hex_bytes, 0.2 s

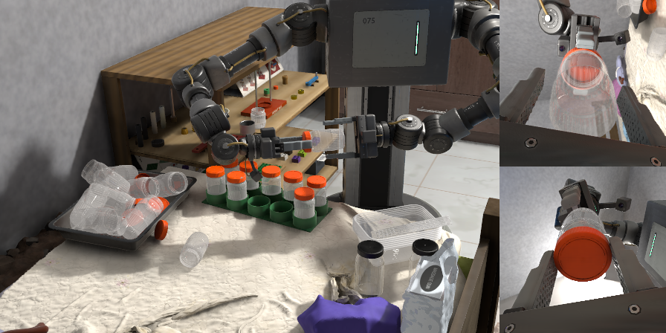R 112 656 1477, 99 0 12, -11 23 97, 54. L 177 655 1486, -99 0 -12, 5 93 -36, 76. Base. Camera 923, -2 44 90, 100 5 0

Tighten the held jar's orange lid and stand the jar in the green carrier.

7FD7FE80C7FC8042D69898008026238008008004E9800800800
